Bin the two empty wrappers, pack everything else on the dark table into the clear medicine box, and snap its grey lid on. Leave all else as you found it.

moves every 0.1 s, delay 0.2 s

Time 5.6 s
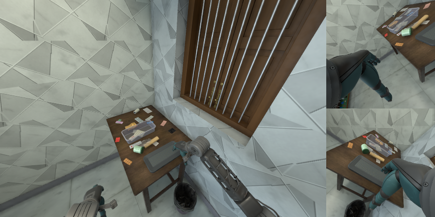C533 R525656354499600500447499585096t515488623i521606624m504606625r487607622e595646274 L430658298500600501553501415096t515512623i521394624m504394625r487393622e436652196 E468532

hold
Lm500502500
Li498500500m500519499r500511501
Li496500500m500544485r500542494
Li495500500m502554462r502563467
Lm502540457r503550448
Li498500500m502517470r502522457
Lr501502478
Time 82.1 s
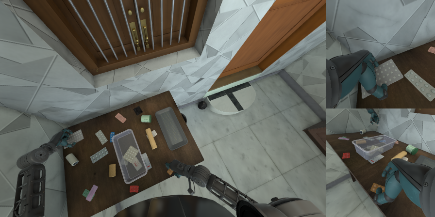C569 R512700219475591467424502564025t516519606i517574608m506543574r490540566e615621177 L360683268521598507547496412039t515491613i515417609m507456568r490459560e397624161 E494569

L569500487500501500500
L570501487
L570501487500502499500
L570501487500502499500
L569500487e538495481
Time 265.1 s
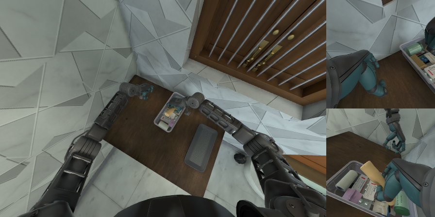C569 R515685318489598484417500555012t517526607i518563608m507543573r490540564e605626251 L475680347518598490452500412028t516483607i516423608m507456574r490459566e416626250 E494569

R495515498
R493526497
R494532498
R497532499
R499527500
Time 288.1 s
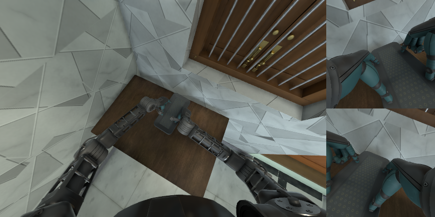C569 R529692312476596516554500584074t514485622i514605624m507543574r490540566e599640225 L506692327524596487446502416074t516516621i516397625m507456574r490459566e422631246 E494569

R500517495499500499500 L498517495e503500502
R500517495t502506502i503502499 Lt498491503i497495498
Rt502506502i503503499 Lt498490503i497495498
Rt502507502 Lt497489503i497494497
Rt502509503 Lt497488503
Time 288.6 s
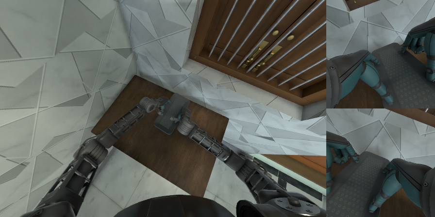C569 R529693312476596516554500584075t514484622i514604624m507543574r490540566e599640225 L506692327525596487446503416075t516517621i516397625m507456574r490459566e421630246 E494569

Ri502504499 Li497494497
Rt502510504i502505499 Lt497491503
Rt502511504 Lt496494502i497493497
L498515496t496497501
R500510496t502511503 L497510496t496500500
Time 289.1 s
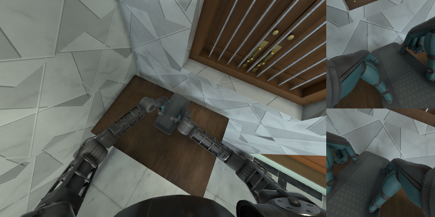C569 R529692312476596516554500584074t515485622i515605624m507543574r490540566e599640225 L506692327525596487446503416074t516515620i515396624m507456574r490459566e421630246 E494569

R500503496 L497503496t496501500
R501495496t501511503i502503499 L496494498i498494497
R504487496 L493487501t497501499i499496498
R511485493500500497500i499500500 L487485508501500503500t499500501i500499500
R518489489498500495500t499495499i498499500e516491498 L482489513503500505500t503497503i502502501
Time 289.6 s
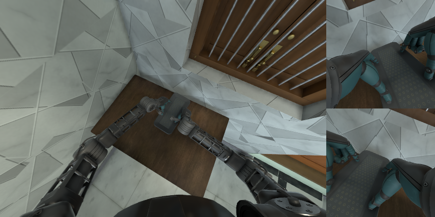C569 R530691310476596514554501584067t517494625i517607623m507543574r490540566e600640224 L506690326523596485446500416077t512516620i513391622m507456574r490459566e420629247 E494569

R520495487497500495500t498492498i498499500 L481496513503500505500i502503501
R518498489497500496500t499493498 L483499511502500504500
R510500493t499496499 L489501506
hold
R500500500500500499500 L500501500
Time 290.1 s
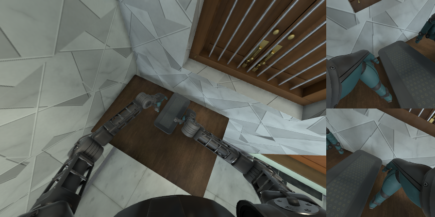C569 R538687305483598511554500584071t515489623i515606623m507543574r490540566e606636223 L497686332517598489446500416072t515513623i515394623m507456574r490459566e417627249 E494569

hold
hold
hold
hold
hold
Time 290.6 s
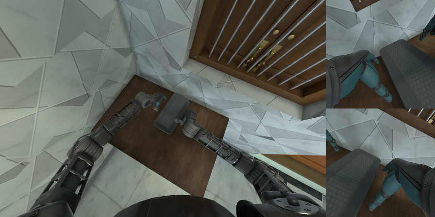C569 R538687305484598511554500584072t515488623i515606623m507543574r490540566e606636223 L497687332517598489446500416072t515513623i515394623m507456574r490459566e417627249 E494569

hold
hold
hold
hold
hold
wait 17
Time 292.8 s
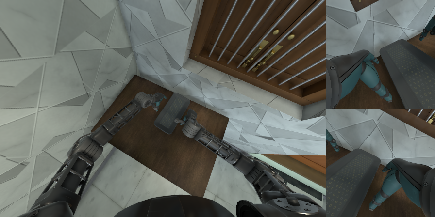C569 R538687305484598511554500584072t515488623i515606623m507543574r490540566e606636223 L497687332517598489446500416072t515513623i515394623m507456574r490459566e417627249 E494569

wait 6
R499509500 L501508500
R497517501 L503515501
R497521501 L504520499
R496518502 L504518499
R495512503 L505512497
